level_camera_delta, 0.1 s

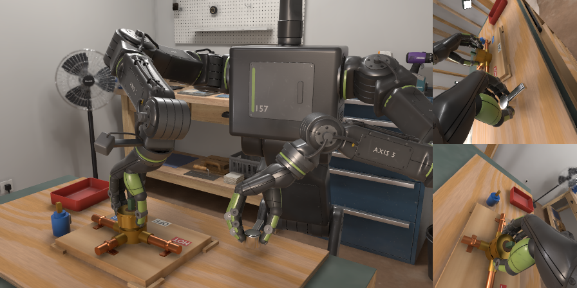R -164 324 699, 0 100 0, -69 0 73, 49, tips 15 15 124, 22 78 125, 4 81 125, -12 75 122, -28 77 109. L 66 353 669, -10 94 -32, 95 0 -31, 25, tips 15 -28 124, 21 -68 125, 4 -67 125, -12 -63 122, -28 -65 109. Base. Camera 405, 0 26 97, 100 1 0

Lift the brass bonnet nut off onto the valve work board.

R500500501500480500485t503531492i499482497m500488498r500497500l500498500 L500500500500500500485t501483495i499513496m501505498r500500500l500500500 B500500500
